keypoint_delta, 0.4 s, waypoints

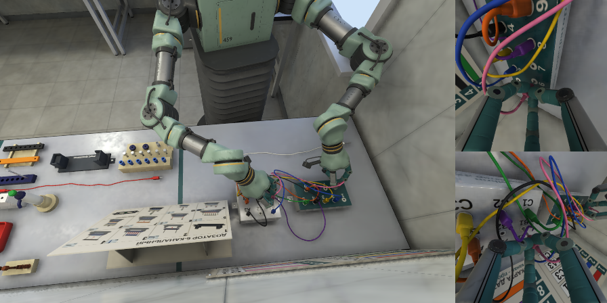R 137 663 169, 58 79 -18, 76 -61 -23, 2, tips 0 -4 141, 11 3 144, -11 3 144. L 391 704 230, 35 79 -51, -45 61 65, 1, tips 0 3 140, 12 -3 144, -10 -2 144. Base. Camera 777, 0 89 45, 100 0 0

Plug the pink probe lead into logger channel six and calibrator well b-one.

R500513500494506501506496498t500511493i475489482m524489483 L500509501495506505503496494t500490494i476511483m525510482 B500500500
